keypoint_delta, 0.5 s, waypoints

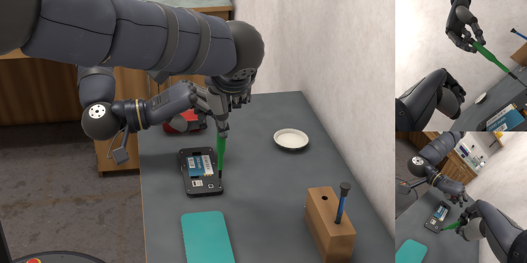R 38 467 712, 9 99 6, -10 -5 99, 1, tips 15 38 124, 17 62 125, 7 45 63, -10 43 56, -22 42 51. L 38 528 831, 85 49 20, -51 86 5, 0, tips 21 -44 81, 17 -48 124, 6 -44 74, -10 -40 66, -23 -38 60. Base. Camera 1489, 0 56 83, 100 1 0

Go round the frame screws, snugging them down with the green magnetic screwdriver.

R514500496490499528464499499t504522492i502479491m500500500r500499500l500500500 L500500500t500500500i500500501m500500501r500500500l500500500 B500500500
